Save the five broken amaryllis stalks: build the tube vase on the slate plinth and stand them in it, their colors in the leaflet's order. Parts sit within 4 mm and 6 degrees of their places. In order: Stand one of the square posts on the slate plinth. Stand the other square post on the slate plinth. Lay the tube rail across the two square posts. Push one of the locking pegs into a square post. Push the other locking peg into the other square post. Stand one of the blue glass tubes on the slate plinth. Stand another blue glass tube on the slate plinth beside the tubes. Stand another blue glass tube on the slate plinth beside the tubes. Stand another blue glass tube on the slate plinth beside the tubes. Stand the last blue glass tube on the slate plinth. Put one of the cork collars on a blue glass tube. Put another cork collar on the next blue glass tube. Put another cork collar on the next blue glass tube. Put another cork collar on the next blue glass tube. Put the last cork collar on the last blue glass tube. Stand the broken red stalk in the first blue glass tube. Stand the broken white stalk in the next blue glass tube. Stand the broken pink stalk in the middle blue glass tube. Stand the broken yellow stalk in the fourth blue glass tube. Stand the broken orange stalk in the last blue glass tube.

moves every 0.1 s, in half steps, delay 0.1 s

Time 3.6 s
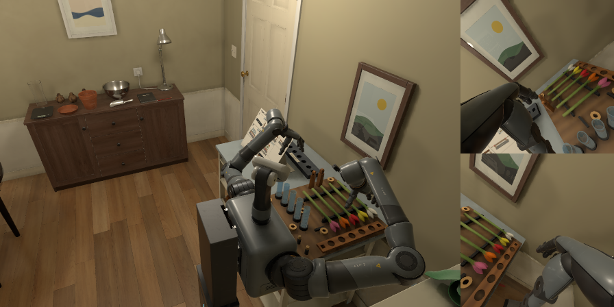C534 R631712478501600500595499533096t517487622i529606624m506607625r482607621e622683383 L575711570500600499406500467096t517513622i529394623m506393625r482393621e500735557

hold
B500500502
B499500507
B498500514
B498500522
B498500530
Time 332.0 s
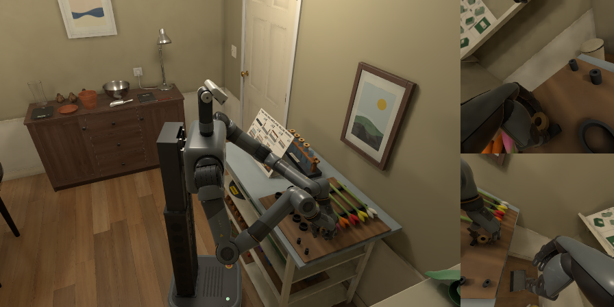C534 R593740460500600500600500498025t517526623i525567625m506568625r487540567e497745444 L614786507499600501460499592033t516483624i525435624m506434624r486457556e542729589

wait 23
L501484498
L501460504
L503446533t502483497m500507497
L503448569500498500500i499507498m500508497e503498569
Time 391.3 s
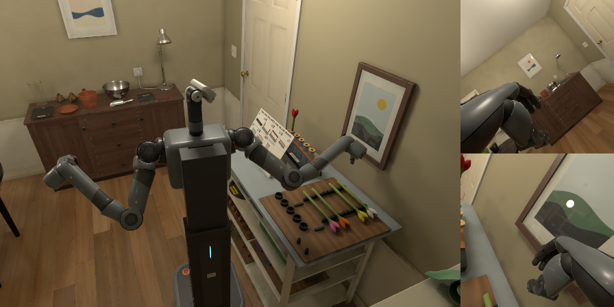C534 R668735585513595528559470575027t517525623i526569625m506569625r487540567e569718521 L310721543485582556521557421045t517484623i526423624m506423624r487459567e395737478

R521500432506536509500e482524497
R520502433507536507500e483522496
R520512433506536509500
R518524432504536508500
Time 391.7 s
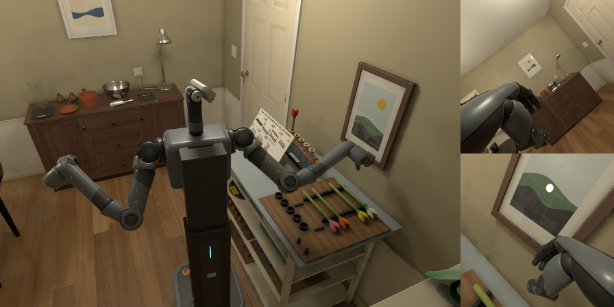C534 R672735570514595529579471555027t517525623i526569625m506569625r487540567e565721519 L310721543485582556521557421045t517484623i526423624m506423624r487459567e395737478

R516554443504530505500
R512586458504522505500
R508604479502512504500
R505608493
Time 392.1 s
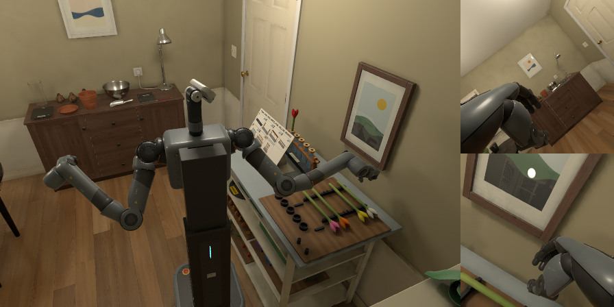C534 R675749559515594530589474537027t517525623i526569625m506569625r487540567e561726518 L310721542485582556521557421045t517484623i526423624m506423624r487459567e395737478

R500604500
R499592502
R498570499
R498550499
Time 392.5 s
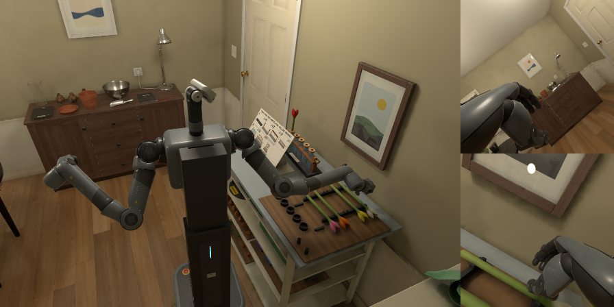C534 R675770559515594529589475537027t517525623i526569625m506569625r487540567e559732522 L310721542485582556521557421045t517484623i526423624m506423624r487459567e395737478

R500524500
hold
R500500500
hold
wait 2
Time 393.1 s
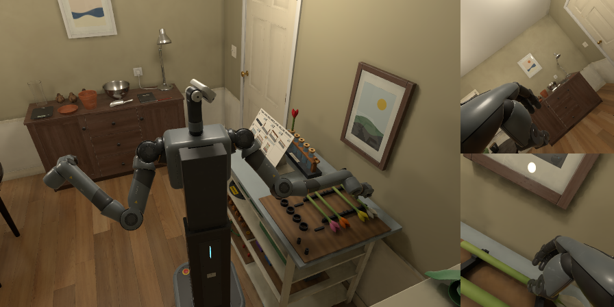C534 R675775559515594529589474537027t517525623i526569625m506569625r487540567e559733524 L310721542485582556521557421045t517484623i526423624m506423624r487459567e395737478

hold
R501518506501498498500
R503536509
R502544508503498499500
R499538504
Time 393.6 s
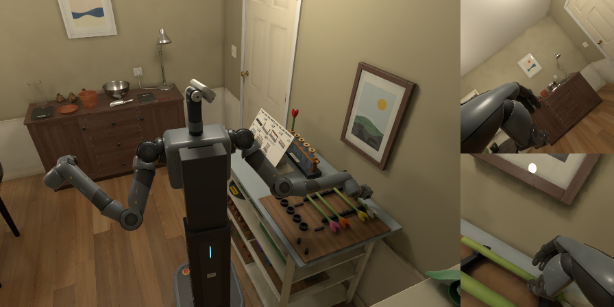C534 R676780560515594530589474537027t517525623i526569625m506569625r487540567e559734526 L310721542485582556521557421045t517484623i526423624m506423624r487459567e395737478

R500522500
hold
R500498500
hold
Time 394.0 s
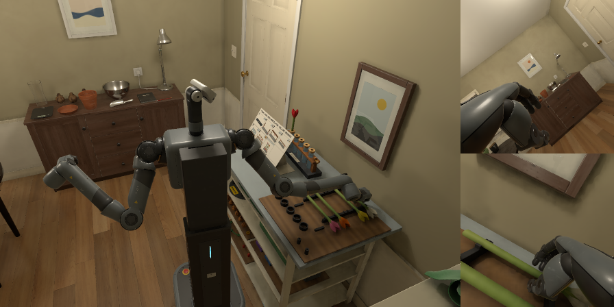C534 R676784560515594531589473538027t517525623i526569625m506569625r487540567e560735527 L310721542485582556521557421045t517484623i526423624m506423624r487459567e395737478

Rt500503500i500497500m500497500
Rt500505500i500495500m500495500
Rm500495500
Rt500504500i500495500m500495500
Rt500504500i500495500m500495500
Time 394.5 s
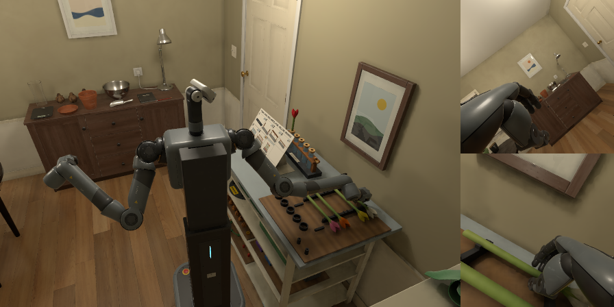C534 R676784560515594531589473538019t517529623i525565625m506565625r487540567e560735527 L310721543485582556521557421045t517484623i526423624m506423624r487459567e395737478

Ri500495500m500495500
Rt500504500i499495500m500495500
Rt500504500
Rt501504499i500497499m500498499r500500499
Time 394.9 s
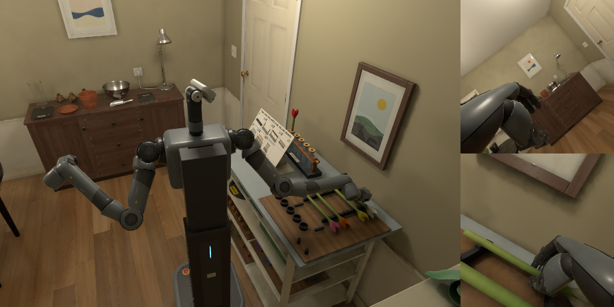C534 R676784560515594531589473538011t517532624i525560625m506559625r487540567e560735527 L310721542485582556521557421045t517484623i526423624m506423624r487459567e395737478

Rt501510497i500495498m500497498r500500497
Rt502515495i499493497m500494497
Rr500500497
Rt502515495i499491497m500493497r500500497
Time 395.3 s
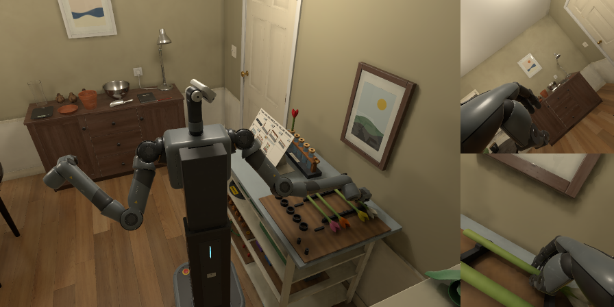C534 R676784560515594531589473538007t517534623i525559625m506558624r487540564e560735527 L310721542485582556521557421045t517484623i526423624m506423624r487459567e395737478

Rr500500497
Rr500500497
Rt501510497i499494498m500496498
Rt500504499i500498499m500499499r500500501
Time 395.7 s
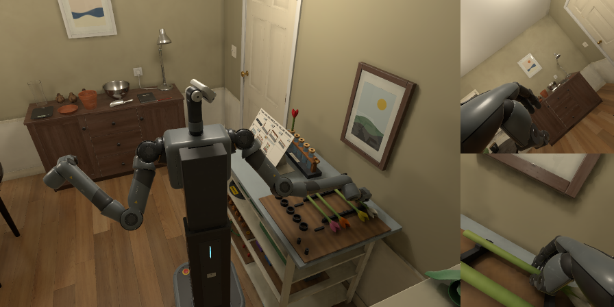C534 R676784560515594531589473538006t517535623i525558624m506557624r487540561e560735527 L310721542485582556521557421045t517484623i526423624m506423624r487459567e395737478

Rt500499500i500501500m500501500
Rt500499500i500501500m500501500
Rt500498500i500502500m500502500
Rt500498500i500503500m500502500
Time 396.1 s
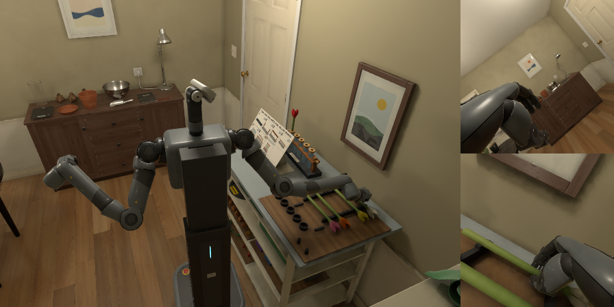C534 R676784560515594531589473538010t516533623i525560625m506558624r487540562e560735527 L310721542485582556521557421045t517484623i526423624m506423624r487459567e395737478

Rt500494500i501506500m500507500r500500501
Ri501506500m500507500r500500503
Rr500500504
hold
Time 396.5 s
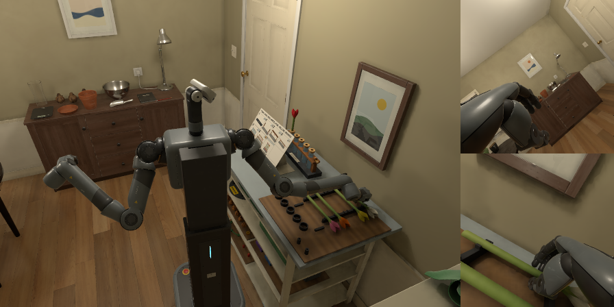C534 R676784560515594531589473538021t516528623i525566625m506565624r487540564e560735527 L310721542485582556521557421045t517484623i526423624m506423624r487459567e395737478

Rr500500502
Rm500501500
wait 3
R497498498
R495496497
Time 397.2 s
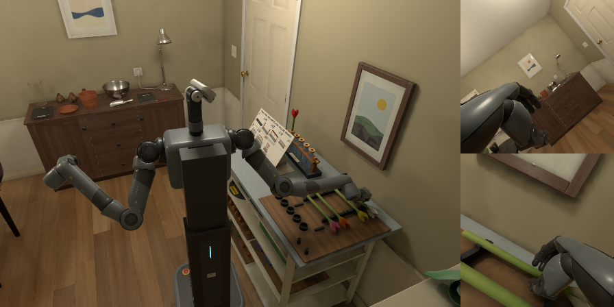C534 R676784560515594531589473538024t516527623i525567625m506567624r487540566e560735527 L310721542485582556521557421045t517484623i526423624m506423624r487459567e395737478

hold
hold
R500500500
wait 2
Rt501504500i500495500m500496500
hold
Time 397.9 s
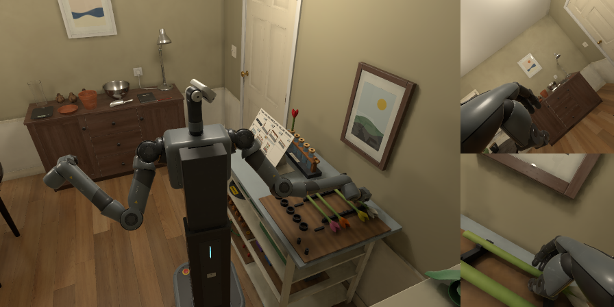C534 R675783560515594531589473538024t516527623i525567625m506567624r487540566e559735527 L310721543485582556521557421045t517484623i526423624m506423624r487459567e395737478

Rt500504500m500496500
Rt500503500i500495500m500496500
Rt500503500i500495500m500496500
Rt500503500i500501500m500496500
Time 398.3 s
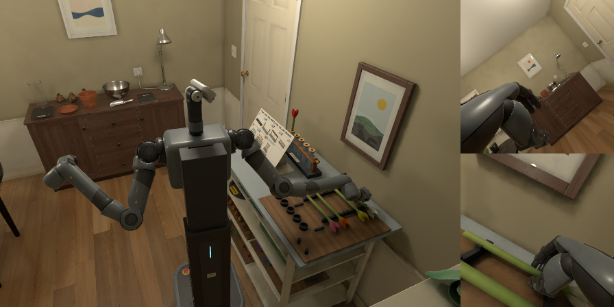C534 R675783560515594531589473538015t517531623i525562625m506563624r487540566e559735527 L310721542485582556521557421045t517484623i526423624m506423624r487459567e395737478

Rt500499500m500496500
Rt500504499i500496499m500499499
Rt501510497i499492498m500496498r500500497
Rt502515495i499490497m500495497
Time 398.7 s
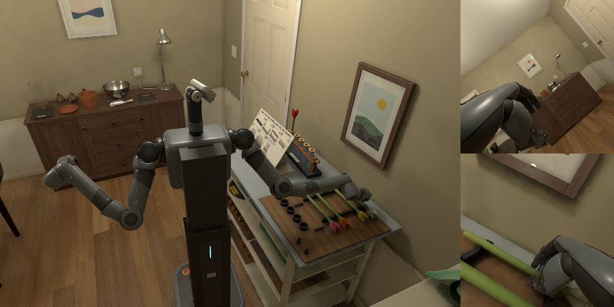C534 R675783560515594531589473538012t517532623i525562625m506559625r487540566e559735527 L310721542485582556521557421045t517484623i526423624m506423624r487459567e395737478

Rr500500497
Rt502514496m500494498r500500497
Ri499492498r500500497
hold
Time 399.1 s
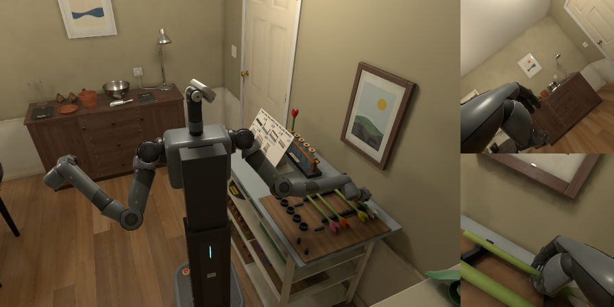C534 R675783560515594531589473538008t517534623i525559624m506559624r487540563e559735527 L310721542485582556521557421045t517484623i526423624m506423624r487459567e395737478

Rr500500497
R500488500
R500464500
R500438500i499491497r500501498
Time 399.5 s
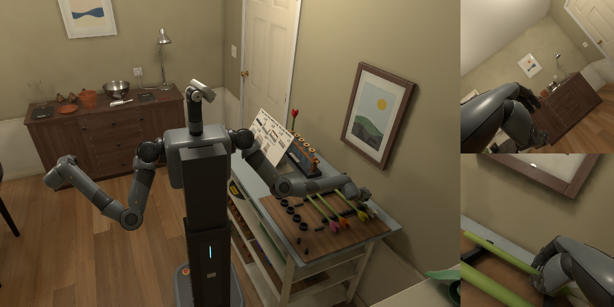C534 R675782560515594531589473538008t517534623i525559625m506559624r487540559e559735526 L310721543485582556521557421045t517484623i526423624m506423624r487459567e395737478

R500416500
R498402499
R499392502t501513496r500501499
R500390500
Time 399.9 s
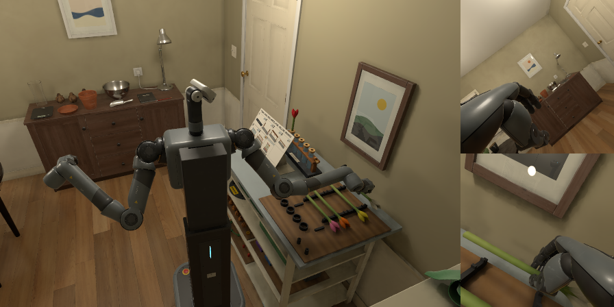C534 R675766560516594531589473537008t517534623i525559625m506558624r487541557e559731521 L310721542485582556521557421045t517484623i526423624m506423624r487459567e395737478

R500388500
R502388501
R502388501
R500390500500500500500e524464497
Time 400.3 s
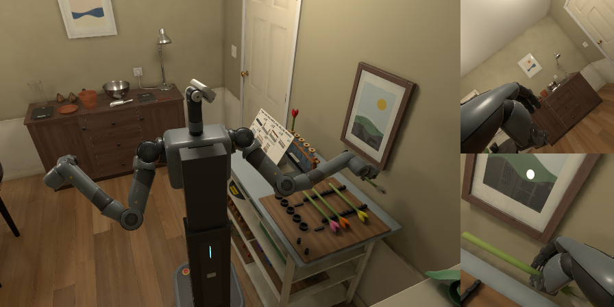C534 R675741560516594531589473538008t516534623i525559625m506559624r487542557e562724517 L310721542485582556521557421045t517484623i526423624m506423624r487459567e395737478

R499390502e528474512
R499390504e531474519
R496390512499498497500e532476524
R486402527500492490500e522484520
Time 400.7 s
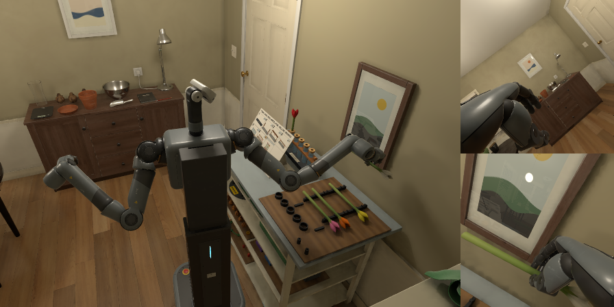C534 R675717560516594531589473537008t516534623i525559625m506559624r487542557e567717518 L310721542485582556521557421045t517484623i526423624m506423624r487459567e395737478

R472422547501484484500e511496512
R462450561503476478500
R459478569503474475500
R460496567502474472500
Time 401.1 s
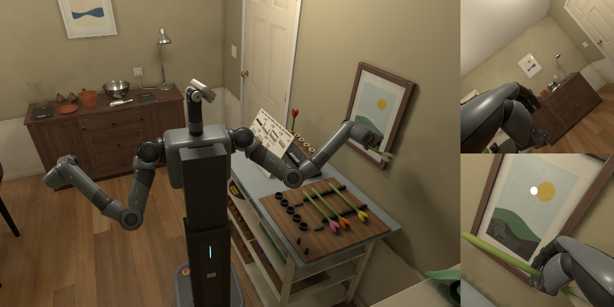C534 R670700569523591534581463546008t516534623i525559625m506559624r487542557e570717521 L310721542485582556521557421045t517484623i526423624m506423624r487459567e395737478

R463502567504472473500
R463504564504472473500
R465504561504474473500
R466502559504472473500
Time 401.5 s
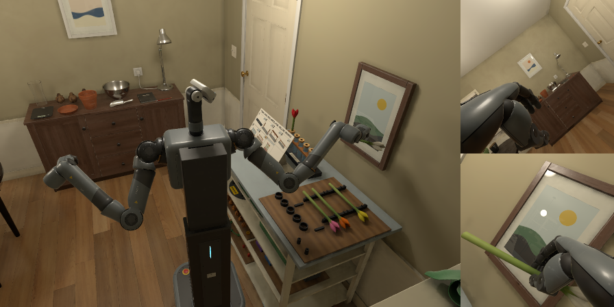C534 R662700584534585541561447560008t516534623i525559625m506559624r487542557e566725524 L310721543485582556521557421045t517484623i526423624m506423624r487459567e395737478

R466500556504472473500
R467502555504474473500
R470504554504474473500
R471502553504472473500
